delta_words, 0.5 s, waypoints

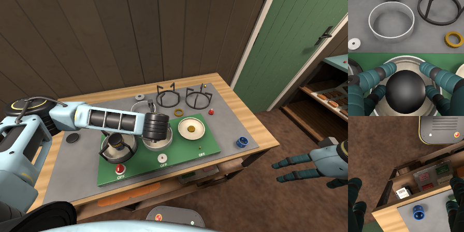R 370 393 104, 0 100 -1, -99 0 11, 112, tips 19 -66 131, 19 66 131, -19 66 131, -19 -66 131. L -85 462 336, -16 78 60, 96 0 27, 28, tips 19 25 129, 19 -20 128, -19 -35 131, -19 34 131. Base. Camera 612, 0 77 64, 100 0 0

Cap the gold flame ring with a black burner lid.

R left 1i500500500m500500500r500500500 L right 1 down 5 tipnear 1 open 1t500499500i500500500m500517497r500484497 B500500500
